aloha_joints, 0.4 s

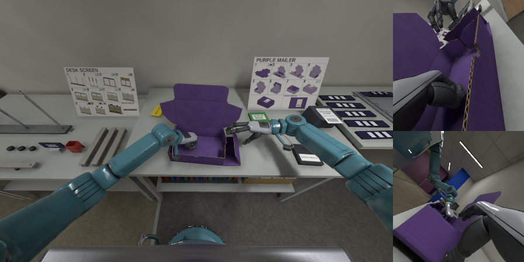R joints 50 43 -52 66 139 -69 -98, 510 -184 89, 6 63 -77, 7 77 64, 96, tips 15 -12 123, 21 106 124, 4 106 126. L joints 42 19 -52 89 36 -57 -7, 517 33 -6, 10 3 -99, -60 80 -4, 0, tips 34 -66 101, 21 -42 64, 5 -40 64. Torso joints 290. Base. Head 0 50. Camera 150 0 561, 64 0 -76, 0 -100 0
[0.732, 0.326, -0.904, 1.546, 0.634, -1.000, -0.122, 0.00, 0.034, -0.066, 0.101, 0.021, -0.042, 0.064, 0.005, -0.040, 0.064, 0.871, 0.753, -0.900, 1.144, 2.431, -1.200, -1.708, 1.00, 0.015, -0.012, 0.123, 0.021, 0.106, 0.124, 0.004, 0.106, 0.126, 0.290, 0.000, 0.000, 0.000, 0.001, 0.872]

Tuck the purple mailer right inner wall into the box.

[0.724, 0.325, -0.918, 1.520, 0.619, -1.000, -0.129, 0.00, 0.036, -0.048, 0.115, 0.021, -0.042, 0.064, 0.005, -0.040, 0.064, 0.874, 0.689, -0.942, 1.019, 2.459, -1.223, -1.805, 1.00, 0.015, -0.013, 0.123, 0.021, 0.106, 0.124, 0.004, 0.107, 0.126, 0.288, 0.000, 0.000, 0.000, 0.004, 0.873]
